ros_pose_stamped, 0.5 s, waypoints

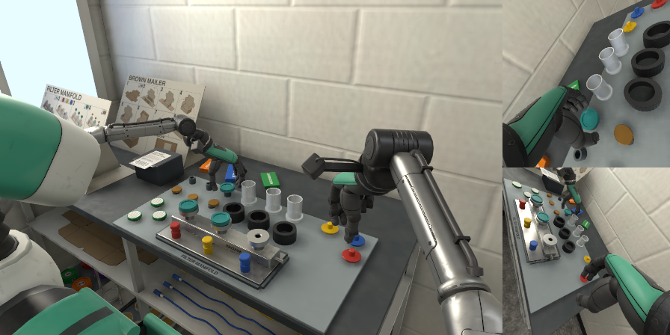R 493 -259 186, 1 0 -100, 75 66 0, 34, tips 15 22 124, 24 71 126, 6 72 125, -10 40 66, -22 39 60. L 677 172 46, 0 0 -100, -79 62 0, 57, tips 15 -11 125, 21 -83 125, 4 -83 126, -12 -83 122, -28 -85 109. Base. Camera -7 -434 564, 71 54 -45, 59 -81 -2
right_pose: {position: {x: 0.4933, y: -0.2589, z: 0.1856}, orientation: {x: 0.410, y: 0.912, z: 0.000, w: 0.003}}
right_gripper: {position: 0.0339}
right_thumb: {thumb_x: 0.0153, thumb_y: 0.0223, thumb_z: 0.1243}
right_index: {index_x: 0.0235, index_y: 0.0710, index_z: 0.1256}
right_middle: {middle_x: 0.0061, middle_y: 0.0715, middle_z: 0.1249}
right_ring: {ring_x: -0.0097, ring_y: 0.0399, ring_z: 0.0662}
right_little: {little_x: -0.0216, little_y: 0.0388, little_z: 0.0598}
left_pose: {position: {x: 0.6771, y: 0.1722, z: 0.0458}, orientation: {x: 0.439, y: -0.899, z: 0.000, w: 0.000}}
left_gripper: {position: 0.0572}
left_thumb: {thumb_x: 0.0150, thumb_y: -0.0106, thumb_z: 0.1245}
left_index: {index_x: 0.0213, index_y: -0.0829, index_z: 0.1254}
left_middle: {middle_x: 0.0036, middle_y: -0.0827, middle_z: 0.1257}
left_ring: {ring_x: -0.0124, ring_y: -0.0833, ring_z: 0.1218}
left_little: {little_x: -0.0276, little_y: -0.0851, little_z: 0.1095}
base: {forward: 0.0000, left: 0.0000, turn_left: 0.000}

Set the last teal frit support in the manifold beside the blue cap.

right_pose: {position: {x: 0.4932, y: -0.2588, z: 0.1856}, orientation: {x: 0.410, y: 0.912, z: 0.000, w: 0.003}}
right_gripper: {position: 0.0337}
right_thumb: {thumb_x: 0.0153, thumb_y: 0.0225, thumb_z: 0.1242}
right_index: {index_x: 0.0236, index_y: 0.0706, index_z: 0.1252}
right_middle: {middle_x: 0.0060, middle_y: 0.0712, middle_z: 0.1248}
right_ring: {ring_x: -0.0096, ring_y: 0.0399, ring_z: 0.0658}
right_little: {little_x: -0.0213, little_y: 0.0392, little_z: 0.0595}
left_pose: {position: {x: 0.6766, y: 0.1717, z: 0.0448}, orientation: {x: 0.439, y: -0.899, z: 0.000, w: 0.000}}
left_gripper: {position: 0.0446}
left_thumb: {thumb_x: 0.0150, thumb_y: -0.0176, thumb_z: 0.1245}
left_index: {index_x: 0.0213, index_y: -0.0779, index_z: 0.1254}
left_middle: {middle_x: 0.0036, middle_y: -0.0757, middle_z: 0.1257}
left_ring: {ring_x: -0.0124, ring_y: -0.0783, ring_z: 0.1218}
left_little: {little_x: -0.0275, little_y: -0.0802, little_z: 0.1095}
base: {forward: 0.0000, left: 0.0001, turn_left: 0.000}
